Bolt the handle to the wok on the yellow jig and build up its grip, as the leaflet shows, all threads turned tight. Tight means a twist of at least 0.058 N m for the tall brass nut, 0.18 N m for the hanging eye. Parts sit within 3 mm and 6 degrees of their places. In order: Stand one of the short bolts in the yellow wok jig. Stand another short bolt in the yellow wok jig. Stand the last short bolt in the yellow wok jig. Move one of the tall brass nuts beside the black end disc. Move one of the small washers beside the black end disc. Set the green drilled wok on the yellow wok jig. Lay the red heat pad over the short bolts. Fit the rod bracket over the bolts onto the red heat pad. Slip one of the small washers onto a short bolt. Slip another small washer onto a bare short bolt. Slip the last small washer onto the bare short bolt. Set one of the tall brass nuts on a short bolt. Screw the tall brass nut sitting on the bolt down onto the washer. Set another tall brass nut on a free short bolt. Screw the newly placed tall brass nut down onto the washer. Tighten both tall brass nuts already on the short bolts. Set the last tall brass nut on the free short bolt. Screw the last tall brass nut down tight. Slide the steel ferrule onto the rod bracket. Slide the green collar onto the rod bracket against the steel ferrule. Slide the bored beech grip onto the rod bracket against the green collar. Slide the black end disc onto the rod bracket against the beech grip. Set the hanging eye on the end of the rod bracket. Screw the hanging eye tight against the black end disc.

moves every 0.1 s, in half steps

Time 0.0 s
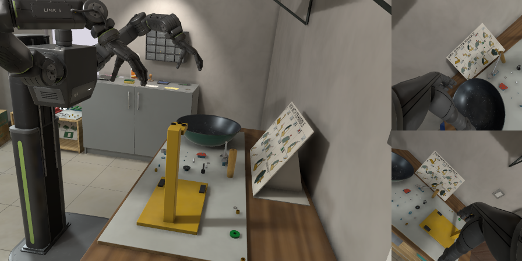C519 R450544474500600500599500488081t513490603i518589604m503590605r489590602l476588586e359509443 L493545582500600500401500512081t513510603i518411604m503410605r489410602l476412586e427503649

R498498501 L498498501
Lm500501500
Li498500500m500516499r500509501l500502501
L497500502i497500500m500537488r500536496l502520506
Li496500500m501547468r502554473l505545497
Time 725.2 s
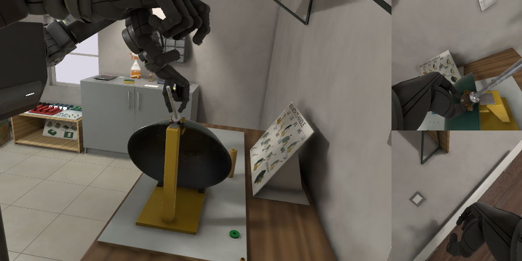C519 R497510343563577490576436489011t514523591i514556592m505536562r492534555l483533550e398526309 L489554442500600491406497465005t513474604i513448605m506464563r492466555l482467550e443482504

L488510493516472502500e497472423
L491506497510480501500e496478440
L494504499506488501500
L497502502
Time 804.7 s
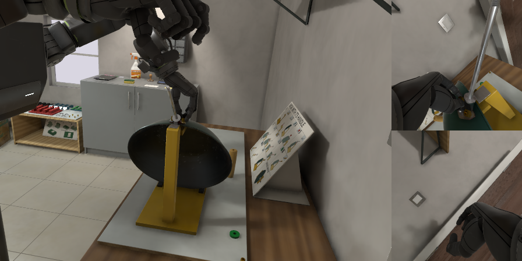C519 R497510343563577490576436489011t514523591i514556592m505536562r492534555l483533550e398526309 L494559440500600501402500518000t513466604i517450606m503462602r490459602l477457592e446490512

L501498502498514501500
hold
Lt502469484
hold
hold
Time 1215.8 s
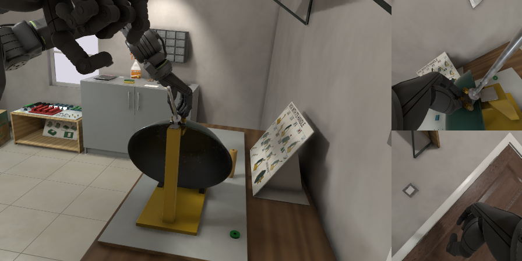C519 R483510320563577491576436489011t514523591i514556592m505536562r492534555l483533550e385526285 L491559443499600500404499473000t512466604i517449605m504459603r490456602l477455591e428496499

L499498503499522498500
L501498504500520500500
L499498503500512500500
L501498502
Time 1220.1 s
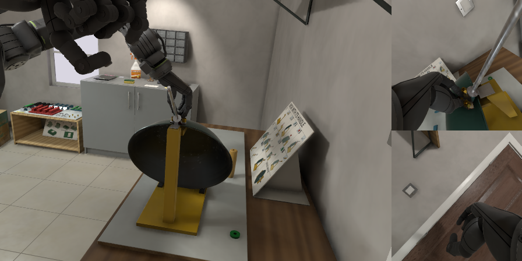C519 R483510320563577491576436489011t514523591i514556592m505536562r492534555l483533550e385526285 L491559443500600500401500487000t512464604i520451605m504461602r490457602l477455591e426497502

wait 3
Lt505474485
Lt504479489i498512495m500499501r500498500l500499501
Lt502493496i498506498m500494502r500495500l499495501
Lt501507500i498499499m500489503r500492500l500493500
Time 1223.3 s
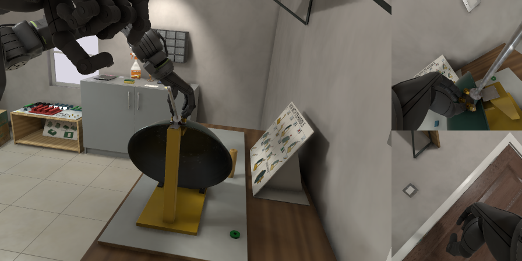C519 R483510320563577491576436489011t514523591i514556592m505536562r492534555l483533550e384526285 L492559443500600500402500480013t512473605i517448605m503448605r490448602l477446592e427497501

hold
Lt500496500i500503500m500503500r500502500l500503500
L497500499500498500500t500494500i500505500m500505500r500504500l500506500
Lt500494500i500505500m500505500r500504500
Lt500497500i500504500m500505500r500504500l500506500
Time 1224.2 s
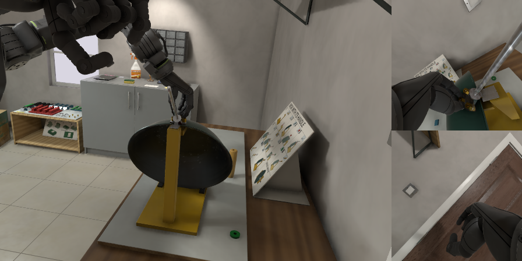C519 R483510320563577491576436489011t514523591i514556592m505536562r492534555l483533550e384526285 L491559443500600500402500479004t512469605i518451606m503455605r490456602l476456592e427496500

Lt505466482i498520492m500507497
Lt505468483i498520491
Li498521490l500501500
Lt507472484
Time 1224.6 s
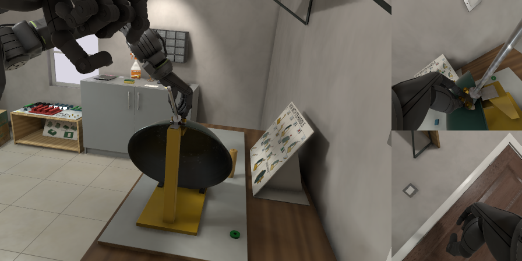C519 R483510320563577491576436489011t514523591i514556592m505536562r492534555l483533550e385526285 L491559443500600500402500479000t510465604i520451606m503459603r490459602l476457592e427496500

Li497521490
Lt509471484
hold
hold
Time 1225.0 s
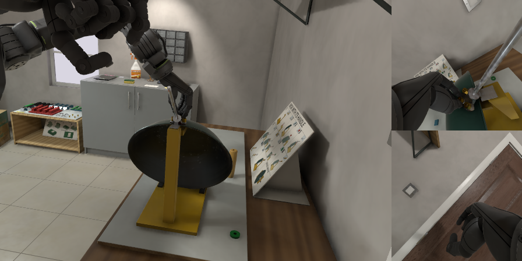C519 R483510320563577491576436489011t514523591i514556592m505536562r492534555l483533550e384526285 L491559443500600500402500479000t508465604i517451606m503460603r490459602l476458592e427496500

L501498504500510500500
L501498504500516500500
L499498506500516500500
hold
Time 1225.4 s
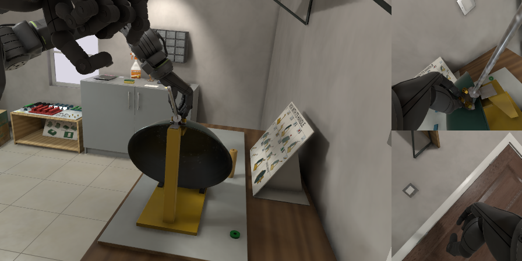C519 R483510320563577491576436489011t514523591i514556592m505536562r492534555l483533550e384526285 L491559443499600500401499486000t510465604i517451606m503460603r490459602l476458592e426497502

L501498504
hold
hold
Lt510471484
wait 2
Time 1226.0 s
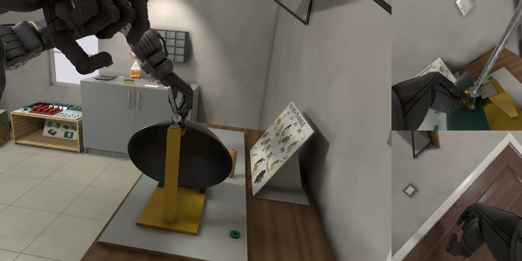C519 R483510320563577491576436489011t514523591i514556592m505536562r492534555l483533550e384526285 L491559443499600500401499487000t510465604i517451606m503460603r490459602l476458592e426497502

hold
hold
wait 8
Lt510471484i499522489
hold
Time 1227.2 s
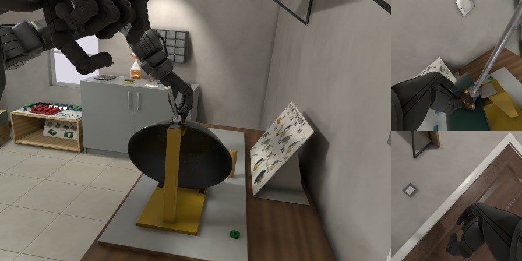C519 R483510320563577491576436489011t514523591i514556592m505536562r492534555l483533550e385526285 L491559443499600500401499487000t511465604i518451606m503460603r490459602l476458592e426497502

hold
hold
hold
L501498502499508498500
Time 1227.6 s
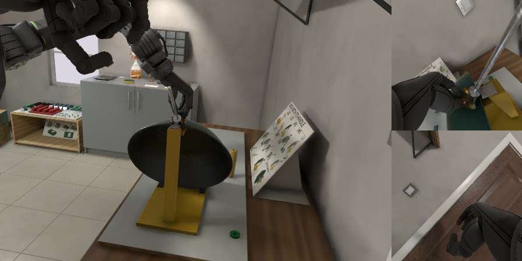C519 R483510320563577491576436489011t514523591i514556592m505536562r492534555l483533550e385526285 L491559443499600500401499487000t511465604i519451606m503460603r490459602l476458592e426497502

L499498503499514498500
L499498503499514498500
Lt510471484i497523489
hold
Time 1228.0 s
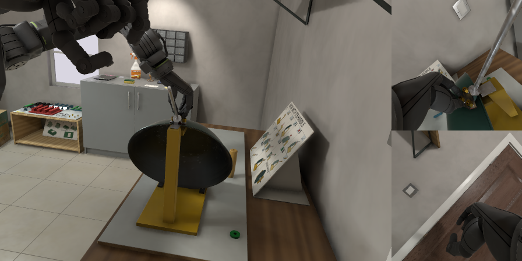C519 R483510320563577491576436489011t514523591i514556592m505536562r492534555l483533550e385526285 L491559443500600500400500493000t511465604i519451606m503460603r490459602l476458592e425498504

hold
hold
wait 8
Lt511471484i498524488
hold
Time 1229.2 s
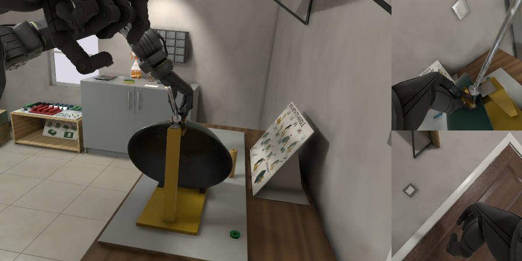C519 R483510320563577491576436489011t514523591i514556592m505536562r492534555l483533550e385526285 L491559443500600500400500494000t512466604i518451606m503460603r490459602l476458592e425498504

hold
hold
hold
L501498502500508500500
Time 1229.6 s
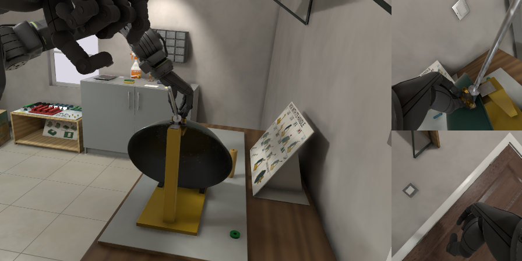C519 R483510320563577491576436489011t514523591i514556592m505536562r492534555l483533550e384526285 L491559443500600500400500494000t512466604i517450606m503460602r490459602l476458592e425498504

L500498500500514500500
L500498500500514500500
hold
hold
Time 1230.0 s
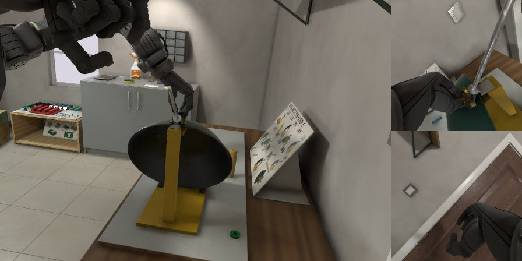C519 R483510320563577491576436489011t514523591i514556592m505536562r492534555l483533550e385526285 L491559443500600500400500501000t513466604i517450606m503461602r490459602l476458592e425499505

hold
Lt509471484i500523488
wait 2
L500498500500508500500
L500498500500514500500e497498502
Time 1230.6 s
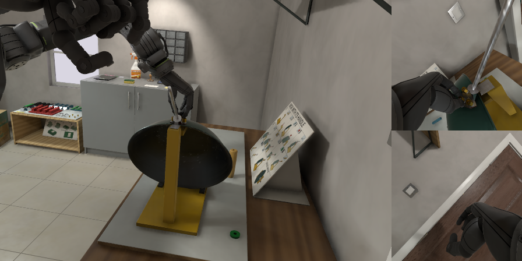C519 R483510320563577491576436489011t514523591i514556592m505536562r492534555l483533550e385526285 L491559443500600500400500501000t513466604i517450606m503461602r490459602l476458592e425499505

Lt508471485i499524489
L500498500500508500500
hold
hold
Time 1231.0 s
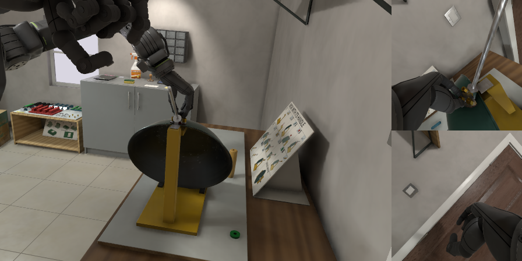C519 R483510320563577491576436489011t514523591i514556592m505536562r492534555l483533550e385526285 L491559444500600500400500508000t514466605i518450606m503461602r490459602l476458592e424499506

hold
hold
L499498498500508500500
L501498497499514498500
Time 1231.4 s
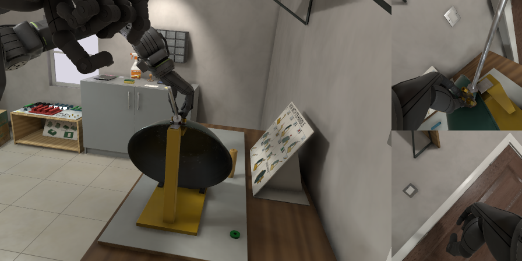C519 R483510320563577491576436489011t514523591i514556592m505536562r492534555l483533550e385526285 L491559444500600500400500509000t514466605i518450606m503461602r490459602l476458592e424499506

L501498497499514498500
hold
hold
Lt506471485i498524488
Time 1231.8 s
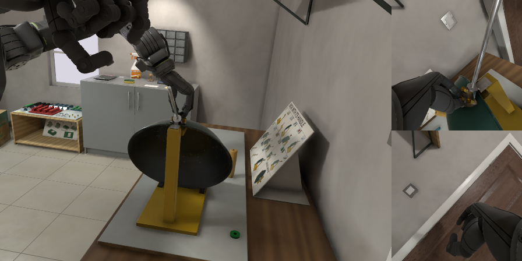C519 R483510320563577491576436489011t514523591i514556592m505536562r492534555l483533550e385526285 L491559443500600500401500515000t514466605i518451606m503462602r490459602l476458592e424500507

hold
hold
L499498498500508500500
L501498497500514500500
L501498497500514500500
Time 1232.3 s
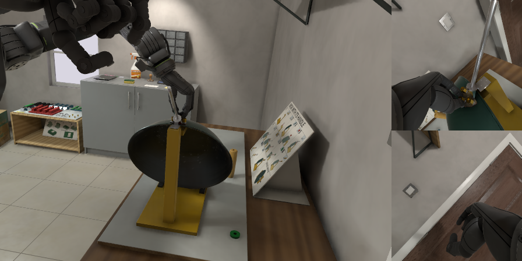C519 R483510320563577491576436489011t514523591i514556592m505536562r492534555l483533550e385526285 L491559443500600500402500518000t513466605i518450606m503462602r490459602l476458592e423500507

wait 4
L499498498
hold
hold
hold
Lt503482493i499515494
Lt500497499i500503499
Lt500501500i500499500m500499500r500499500l500499500
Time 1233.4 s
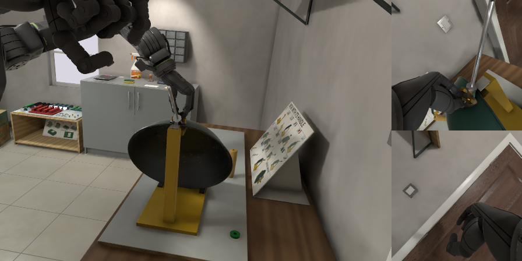C519 R483510320563577491576436489011t514523591i514556592m505536562r492534555l483533550e385526285 L492559443500600500402500521000t513468605i518450606m503462602r490459602l476458592e423500508

Lt500501500i500498500m500498500r500498500l500498500
L497500499t501501500i500498500m500497501r500497500l500497500
Lt501501500i500497500m500496501r500497500l500496500
Lt501505499i500495499m499492501r500492500l500491500
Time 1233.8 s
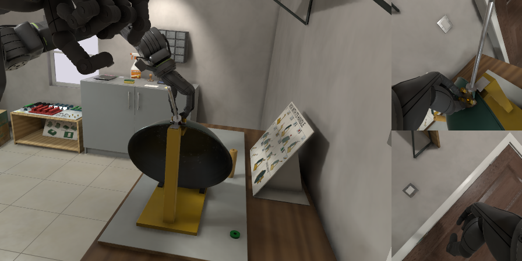C519 R483510320563577491576436489011t514523591i514556592m505536562r492534555l483533550e384526285 L492559443500600500402500522004t513470605i518448606m503459602r490456602l476455592e423500508

Lt500504499i500497499m500491502r500492500
Lt499503499m500492502r500493500
Li500502500m500495502l500497500
Lt499500500i500503500
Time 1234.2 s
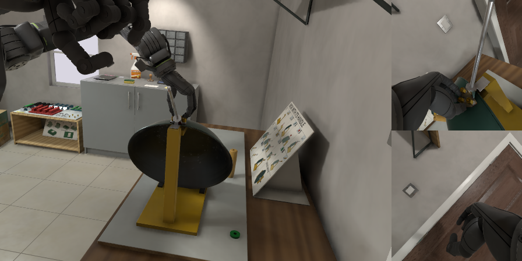C519 R483510320563577491576436489011t514523591i514556592m505536562r492534555l483533550e384526285 L492559443500600500402500522014t513474604i518445605m503450604r490448602l476447592e423500508

hold
hold
Lt500499500
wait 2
L497498499500490500500
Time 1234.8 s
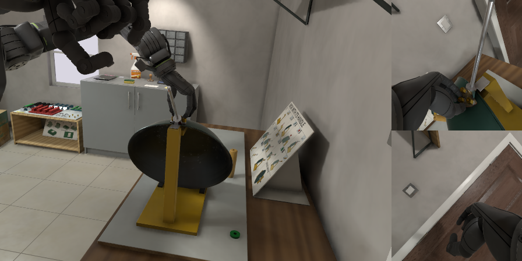C519 R483510320563577491576436489011t514523591i514556592m505536562r492534555l483533550e384526285 L492559443500600500402500521012t513473604i518448605m503449605r490448602l476446592e423500508

L499498498500482500500
L499498498500484500500
hold
L498498501
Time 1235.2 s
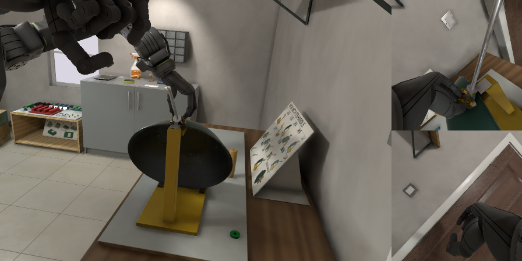C519 R483510320563577491576436489011t514523591i514556592m505536562r492534555l483533550e384526285 L492559443500600500401500513012t513473604i518448605m503449605r490448602l476446592e424500507

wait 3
Lt500498500i500502500m500502500r500502500l501504500
L497500502t500495500i500505500m500504500r500504500l501506500
L498500504r500504500
Lt500495500i500505500m500504500r500505500l500506500
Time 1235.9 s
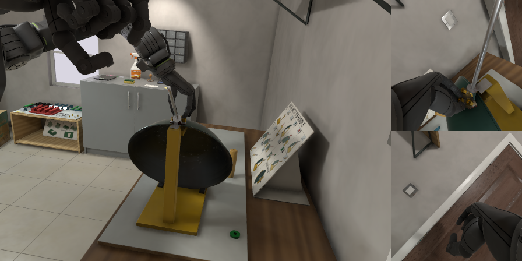C519 R483510320563577491576436489011t514523591i514556592m505536562r492534555l483533550e384526285 L492559443500600500401500513006t513470605i518451606m503452605r490451602l477451592e424500507

Lt500501500i500500499m500504501r500505500l500505500
Li500500499m500504500r500505500
Lt500497499i499503499m500501500r500505500l500503500
Lt501485495i499509498m501502498r500504500
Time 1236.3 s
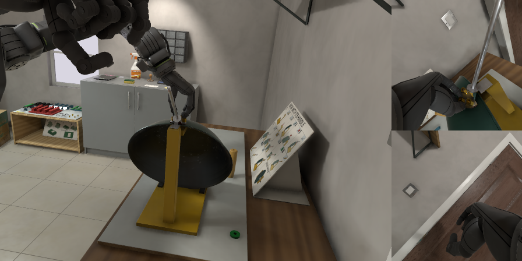C519 R483510320563577491576436489011t514523591i514556592m505536562r492534555l483533550e384526285 L492559443500600500401500513005t513471605i518450605m503456605r490456602l477456592e424500507

Lt503474489i499515495m501504497
Lt504468483i499519492m501506496
Li499520491
Lt504471484
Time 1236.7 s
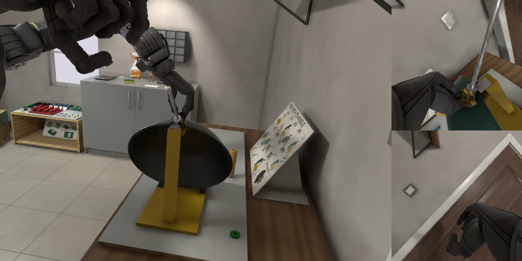C519 R483510320563577491576436489011t514523591i514556592m505536562r492534555l483533550e385526285 L491559443500600500401500513000t512466604i516450606m504460602r490459602l477457592e424500507

Lt505472485i500522490
hold
hold
hold
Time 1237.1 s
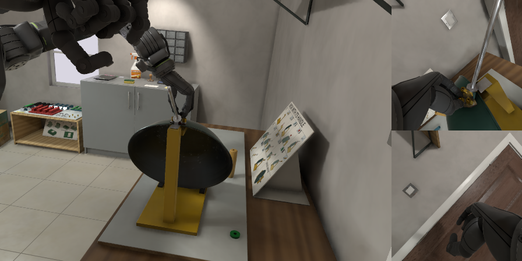C519 R483510320563577491576436489011t514523591i514556592m505536562r492534555l483533550e385526285 L491559443500600500401500513000t512466604i519451606m504461602r490459602l477457592e424500507

L500498500
hold
hold
hold
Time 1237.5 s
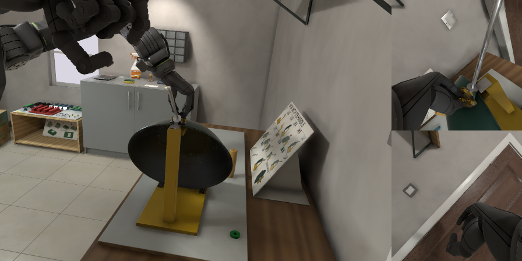C519 R483510320563577491576436489011t514523591i514556592m505536562r492534555l483533550e385526285 L491559443500600500401500513000t511466604i519451606m504460602r490459602l477457592e424500507

hold
hold
hold
Lt507472485
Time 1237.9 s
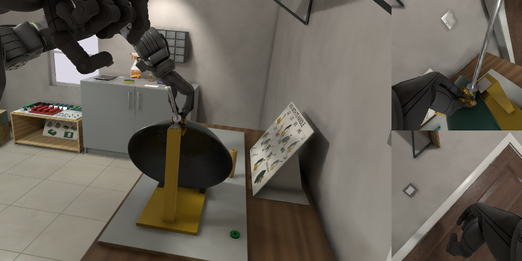C519 R483510320563577491576436489011t514523591i514556592m505536562r492534555l483533550e385526285 L491559443500600500401500513000t511466604i519452606m504460602r490459602l477457592e424500507

hold
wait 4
Lt508473485i497522489
hold
hold
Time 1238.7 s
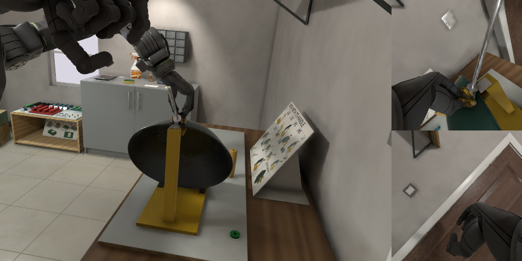C519 R483510320563577491576436489011t514523591i514556592m505536562r492534555l483533550e385526285 L491559443500600500401500513000t511466604i518451606m504460602r490459602l477457592e424500507

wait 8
Lt509473486
hold
hold
hold
hold
hold
hold
Lt509474486
Lt504487495i499511496m500501500
Lt500501500i500499500m500499500
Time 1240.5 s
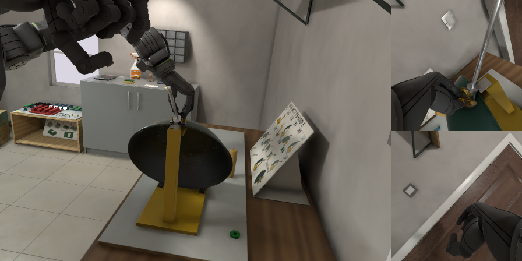C519 R483510320563577491576436489011t514523591i514556592m505536562r492534555l483533550e385526285 L492559443500600500401500514000t512467604i518451606m504461602r490459602l477457592e424500507

Lr500499500l500499500
Lt500501500i500498500m500498500r500498500l500498500
Lt500501500i500498500m500497501r500497500l500497500
Lt501502500i500497500m500496501r500496500l500496500
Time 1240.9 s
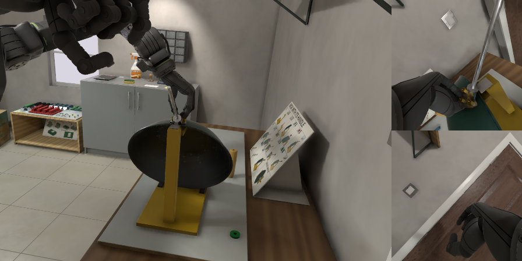C519 R483510320563577491576436489011t514523591i514556592m505536562r492534555l483533550e385526285 L492559443500600500401500513004t511470604i518449606m504458602r490457602l477455592e424500507

Lt501503499i500497500m500496500r500496500l500496500
hold
Lt500502500m500497501r500496500l500496500
Li500501499m500496502r500494500l500494500
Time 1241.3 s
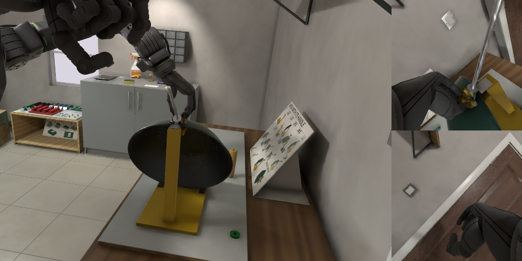C519 R483510320563577491576436489011t514523591i514556592m505536562r492534555l483533550e384526285 L492559443500600500401500513009t512472604i518446606m504455602r490453602l477451592e424500507

Lt500501501m500495503
Li499501500m499496502
Lt501500500m499497501
hold
hold
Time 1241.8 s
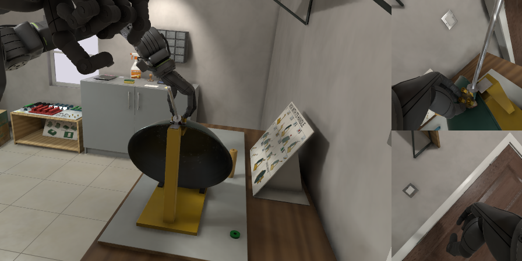C519 R483510320563577491576436489011t514523591i514556592m505536562r492534555l483533550e384526285 L492559443500600500401500513012t512473604i517447606m503449605r490448602l477446592e424500507

L498498501500528500500m500499500
L497498502500552500500
L498498504499550498500
L498498504499530498500
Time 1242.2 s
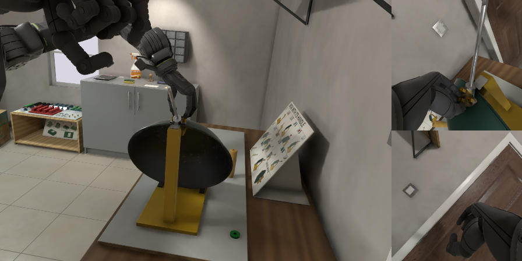C519 R483510320563577491576436489011t514523591i514556592m505536562r492534555l483533550e384526285 L492559443500600500406499534012t513473604i517448606m503448605r490448602l477446592e422502510

L498498501i500501499
hold
hold
hold
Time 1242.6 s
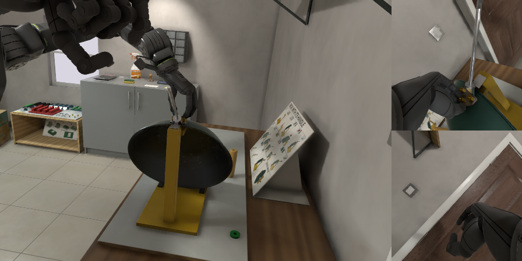C519 R483510320563577491576436489011t514523591i514556592m505536562r492534555l483533550e384526285 L492559443500600500408500538012t513473604i517449605m503448605r490448602l477446592e422503510

Lt500496500i500504500m500504500r500505500l500506500
L497500499
Li500502500m500505500r500505500l500506500
Lt500496500i500498500m500505500r500505500l500506500
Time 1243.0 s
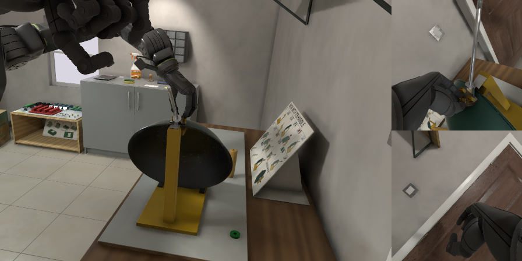C519 R483510320563577491576436489011t514523591i514556592m505536562r492534555l483533550e384526285 L492559443500600500408500538006t513470604i517450605m503452605r490453602l476452592e422503510

Lt500501500m500505500r500505500
Lm500505500
Lt501490496i500507498m500501499l501500499
Lt502478491i500513496m501503497
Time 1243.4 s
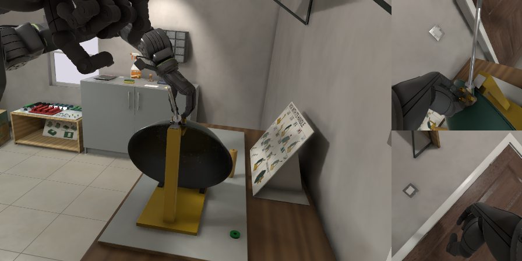C519 R483510320563577491576436489011t514523591i514556592m505536562r492534555l483533550e384526285 L492559443500600500408500538002t513468604i517450605m503457605r490457602l477456592e422503510

Lt503476490i500513495m501503497
Lt502481492i500511496m500502499
Lt503480491i499513495
Lt503478489i499515494m500502499
Lt504475487i499517493
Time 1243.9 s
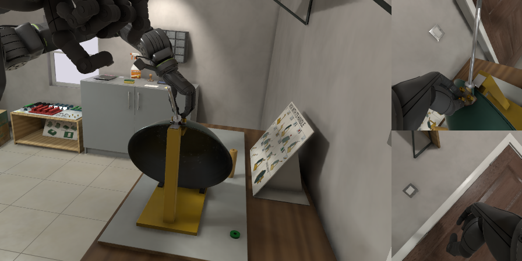C519 R483510320563577491576436489011t514523591i514556592m505536562r492534555l483533550e385526285 L492559444500600500407500538000t513466603i518450605m504460603r490458602l477455591e422503510

Lt504473485i499518492m500503498
Lt504473485i498519492m500503498r500501500l500502500
hold
Lt506477487i496517493
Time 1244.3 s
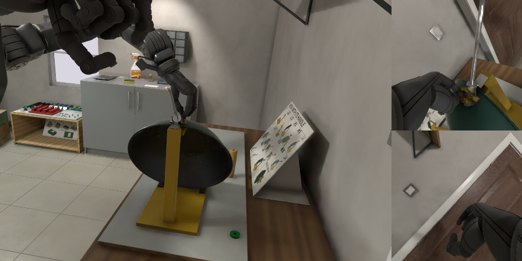C519 R484510321563577491576436489011t514523591i514556592m505536562r492534555l483533550e385526285 L493559444500600499407500538000t513450596i520455604m503459603r490458602l477457591e422503510

Lt504484491m501507498
Lt503492496m501504499r500501500
Li497513494l500501500
Lt503491495i497515494m501505498r500501500
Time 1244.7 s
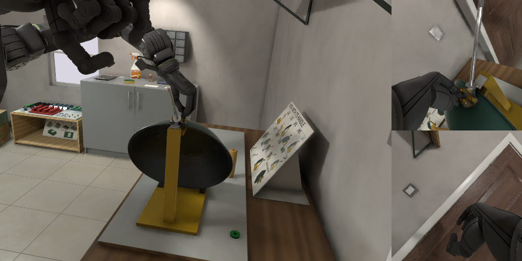C519 R483510320563577491576436489011t514523591i514556592m505536562r492534555l483533550e384526285 L492559443500600500408500538000t512448596i517453605m504460603r490459602l477457591e422503510

Li498516493r500501500
Lt504491494r500501500l500501500
L497498502t504490494i499517492m500506497r500501500
Lr500501500l500501500
